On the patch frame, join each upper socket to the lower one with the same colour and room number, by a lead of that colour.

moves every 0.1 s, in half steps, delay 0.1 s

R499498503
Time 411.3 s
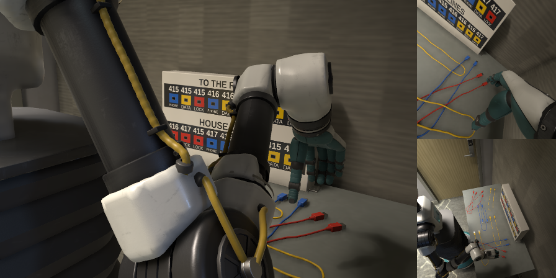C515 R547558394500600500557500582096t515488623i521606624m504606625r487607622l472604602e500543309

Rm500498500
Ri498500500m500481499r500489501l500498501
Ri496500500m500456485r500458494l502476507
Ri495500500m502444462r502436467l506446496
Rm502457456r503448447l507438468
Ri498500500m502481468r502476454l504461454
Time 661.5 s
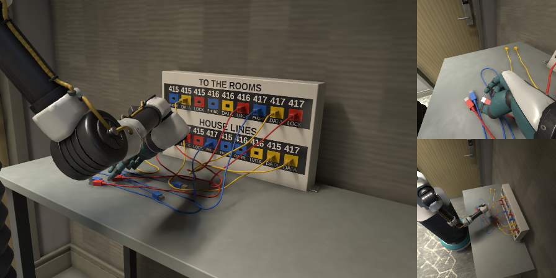C515 R436584472439574473460500592015t515526624i515568626m507544574r491540567l479539559e451540389

R498514499
R500508500500502500500
R503502500500516500500
R507500501498530499500
R511498499498538499500
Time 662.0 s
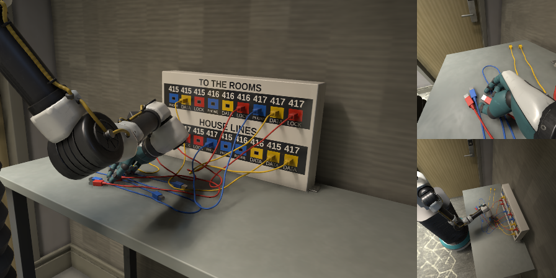C515 R436588472439575474460500592015t515526624i515568626m507544574r491540567l479539559e450541389

R513498500501538498500
R516498500500534500500
R516498500500528500500i500499500
R515498497500518500500
R511498496
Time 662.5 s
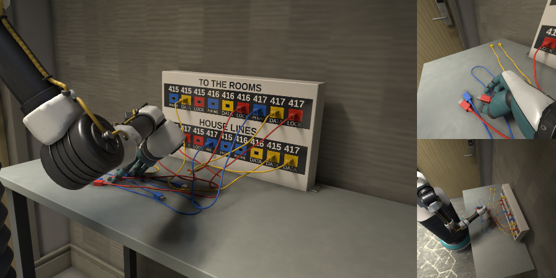C515 R440588473434575492489501599015t515526624i515568626m507544574r491540567l479539559e453539377

R507498498t500499500
hold
hold
hold
Rt500505500i500494500
hold
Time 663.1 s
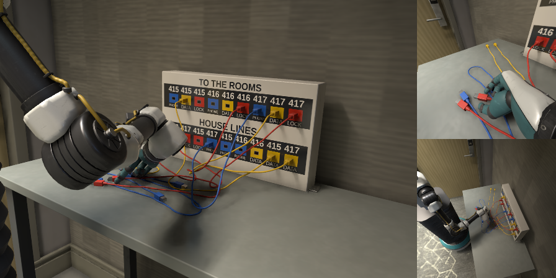C515 R442588473434575494492500600015t515526624i515567626m507544574r491540567l479539559e454538375

Ri500494500
Rt500504500i501494500
Rt500504500i501494500
Rt500504500i501493500
Rt499502499i500496499
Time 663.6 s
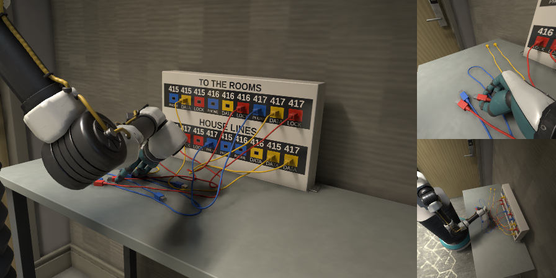C515 R442588473434575494492500600005t516531625i516559626m507544574r491540567l479539559e454538375

Rt500509497i501490496m500500499r499500498l500500499
Rt501515495i503485494m500500497r499500497l500500497
Rt501510497i502491497l501500497
R497484500i501492497m500500497r500500497
R497456500498502499500m500500497r500500497l501501497
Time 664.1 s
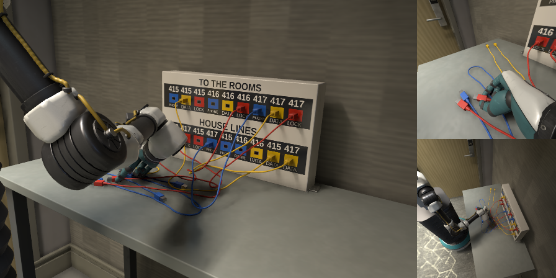C515 R442588473434575494492500600003t516532624i517557626m507544572r490540564l479539557e454538375

R498442499497510495500m500500497
R501448496492522491500m500500497r500500497
R502460494489532488500m500500497r500501497l500500498
R505468497488538490500i502490497m500500497l500500498
R508474499488544490500m500500497r500501497
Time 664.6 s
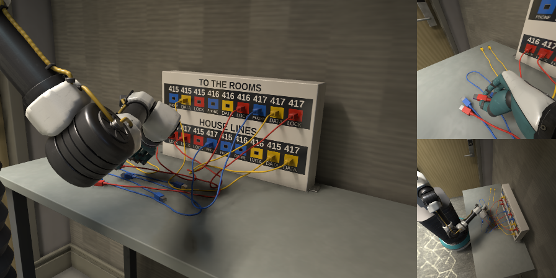C515 R442578472438578499505506600003t516533624i516558626m507544567r490540560l479540554e459534369

R514480501489548491500t501511497i502488496m500500497l500501498
R519482502491552492500t501513496i502486495r500501498
R523484503491556495500t501516495i502484494m500501498
R524484502494558495500t502518494i503483493r500501499l500501500
R527486499495560496500t502520493i503481492r500501499l500501500
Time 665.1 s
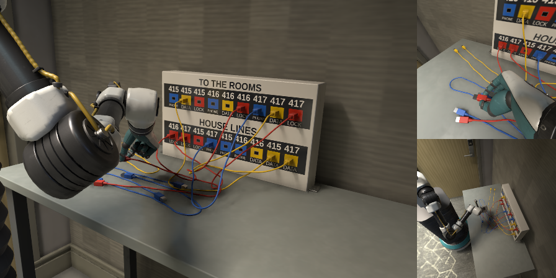C515 R447573473447583516547513588003t515533624i516557626m507545563r490542557l478541551e454536362

R527486496498560496500t502519493
R527486496498560496500r499501499
R527486496500560497500
R527486496501560498500
R527488496501560498500
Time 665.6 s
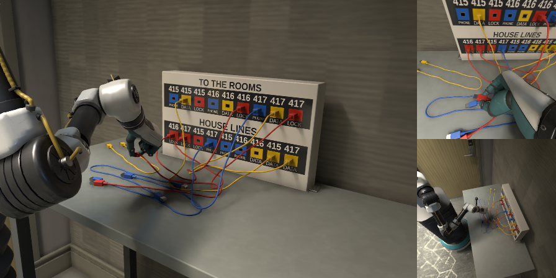C515 R455569472464585539585512552003t515533624i516557625m507545563r490543556l478542551e439545362

R527488496503560497500
R525486497503560497500
R525488497505560497500
R526488500505560497500
R525490505505558494500
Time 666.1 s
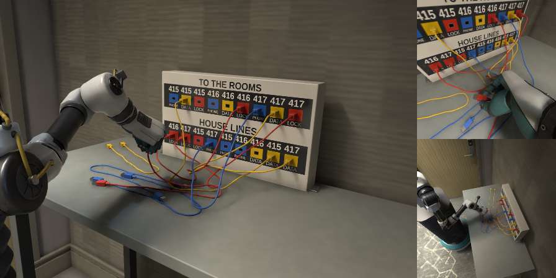C515 R463566471490583554599510502003t515533624i516557625m507545563r489543556l478542551e423552372

R525490510506558492500
R526492519509558489500
R529496534511554483500t502516495i503484494
R533504558513546477500t502510497i502490496
R542508578512534479500t501508498i501492497
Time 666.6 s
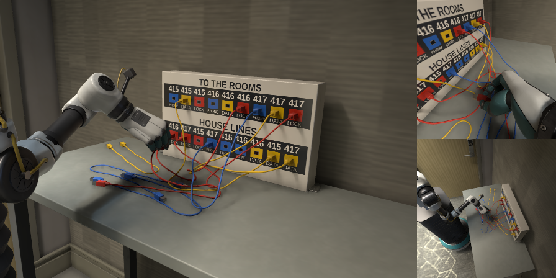C515 R472564475525578557589505455003t515533624i516557625m507545563r489543556l478542551e412553388

R554508593507516488500
R560508590t501510497i502489496
R558510581499498502500t501513496i502487495
R545510562t501515496i502485495
R528508541t502517495i503484494
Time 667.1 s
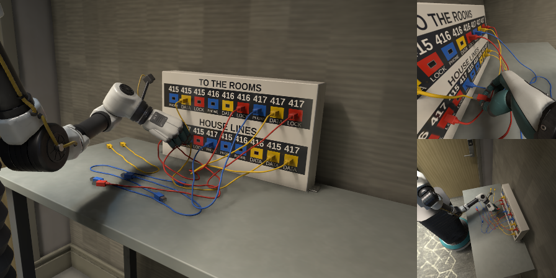C515 R486567496541572556581499442004t516533624i516557625m507545563r489543556l478542551e419547411

R515506523t502518494i503482493
R507500511t502516494i503483493
R502498504t501510497i502489496
Rt501508498i502491497
Ri501492497
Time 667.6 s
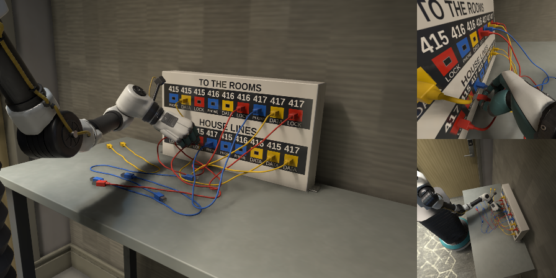C515 R491569503540573556582499442003t516533624i516557625m507545563r489543556l478542551e422544417

hold
hold
hold
hold
R498496496
hold
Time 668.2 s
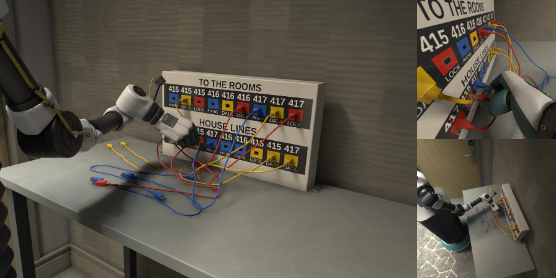C515 R491569503540573556582500442004t516532624i516558625m507545563r489543556l478542551e422544417

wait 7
R496496502
R493496505
R491498508
R491498508
R492498506
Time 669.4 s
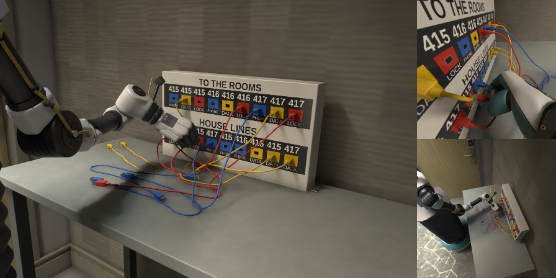C515 R490569504540573556582500442004t516532624i516558625m507545563r489543556l478542551e422543418

R493498505
R496498505
R499496504
R502496504
R502496504
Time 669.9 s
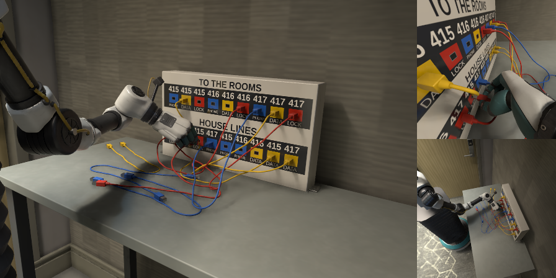C515 R490570506540573556582499442004t516532624i516558625m507545563r489543556l478542551e421543419

R502496507500502500500t502511497i502490497
R504496508t503513496i502488496
R504496508499502502500t504515495i503486495
Rt504513496i502488496
Rt502514495i502484494
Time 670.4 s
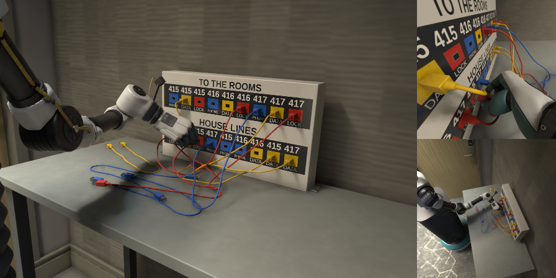C515 R490570507540573555581500441003t514533624i516558625m507545563r489543556l478542551e421542421

Rt502516495i502482493
Rt503518494i503480492
R499496502t504519494i504479492
R497496497501500498500
R494496492501498498500
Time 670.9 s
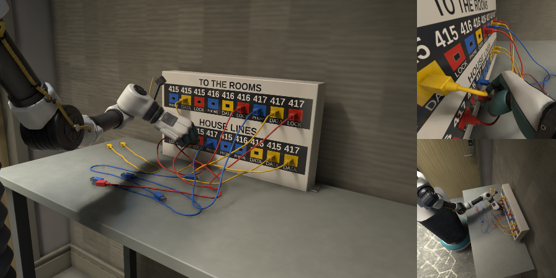C515 R490570507540574555581500441002t513534624i516558626m507545563r489543556l478542551e421541422

R494496488501496498500
R504498483t504516495i496482493
R508498484t504510497i495488495
R506496489t504508498i496490496
R499496494i500488496
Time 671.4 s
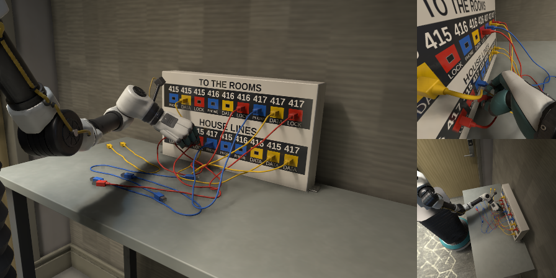C515 R491570504540573556582500443002t511534624i517558626m507545563r489543556l478542551e422543418

Rt503511497
hold
hold
hold
hold
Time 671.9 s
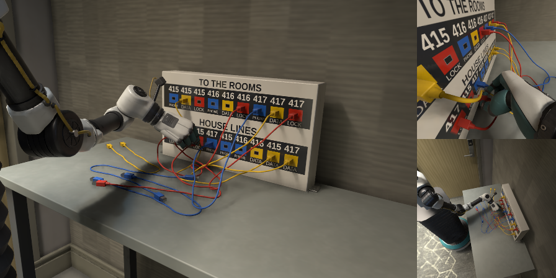C515 R491570504540573556582500443004t514532624i516557626m507545563r489543556l478542551e422543418

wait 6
R496496502502502501500
R495496503503504503500
R493498505502504504500
R495498506502504504500
R498496506
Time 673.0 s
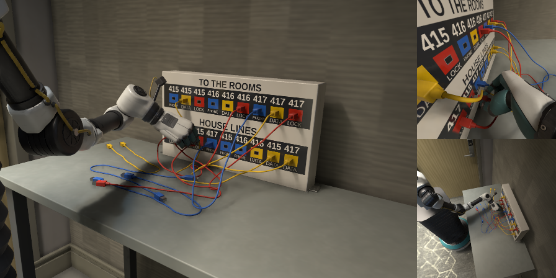C515 R491570504539573556581502441004t514532624i516557626m507545563r489543556l478542551e422543419

R499494504
R500496503
R502496504
R502496504502504501500
R501496506503508503500
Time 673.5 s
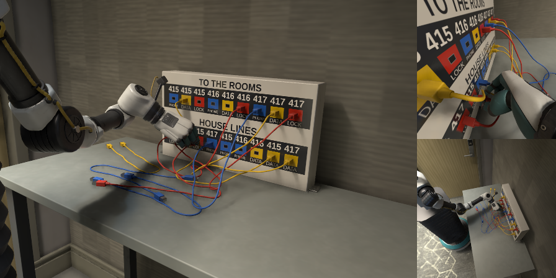C515 R491570506539573556580503440004t514532624i516557626m507545563r489543556l478542551e422542421

Ri502487496
Ri502488496
R499496502t503513496i502486495
Rt503515496i503484494
Rt503517495i503482493
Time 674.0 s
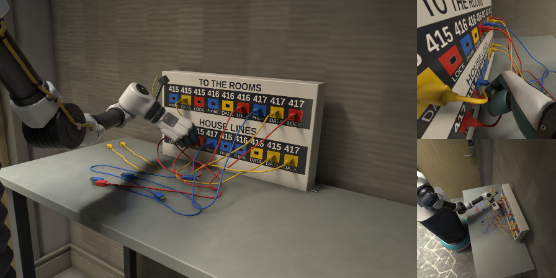C515 R491570507540573555578505437003t513533624i516557626m507545563r489543556l478542551e422541422

R497496503501504498500t504520494i504480492
R497496510504512501500t504522493i504478491
R499498514503512503500
R502496520503506503500i499477490
R502498517502502501500t505520493
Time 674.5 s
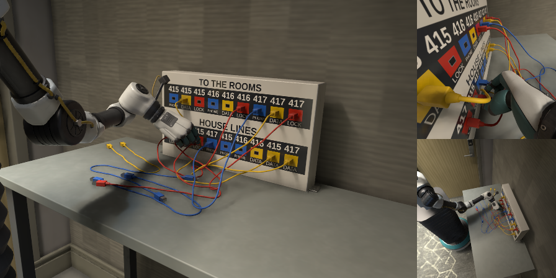C515 R491570507543573554574506433001t512535624i518558627m507545563r489543556l478542551e422539425

hold
hold
R501498511t506523491i504472487
Rt506525490i504470486
R501498514t507526489i505469485
R502498517
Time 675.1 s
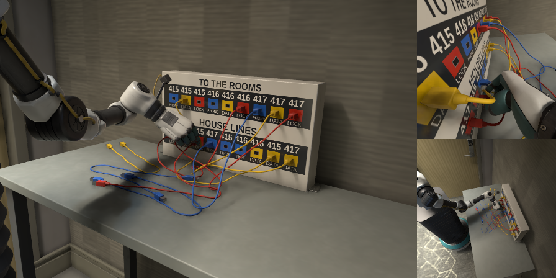C515 R492570508543573553573507432001t510536624i516559627m507545563r489543556l478542551e422538427

R503498515
R504498511
R503500513
hold
hold
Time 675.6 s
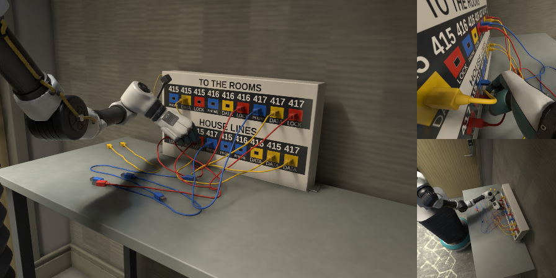C515 R492570509543573553573506432001t509537623i516559627m507545563r489543556l478542551e422537428

R500500513t508525490
R498500509t507518493i504477490m500500502r500499502l500499501
R493500499t506504499i501493497m500498506r501498506l501499503
R486498491t505494501i498504499m500497508l501497506
R483496483t504492501i497506499m499499508r500499508l501498507
R479498475t503493501i498506499m499500506
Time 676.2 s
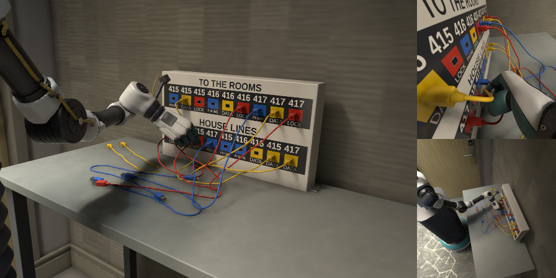C515 R490570508543573554573507432004t514533624i516561626m507543569r490541561l479539555e422539426

R484496479t501496500r500499503
Rt500499500i499501500m500500502r500500501l500500501
hold
Rt499501500i500499500
hold
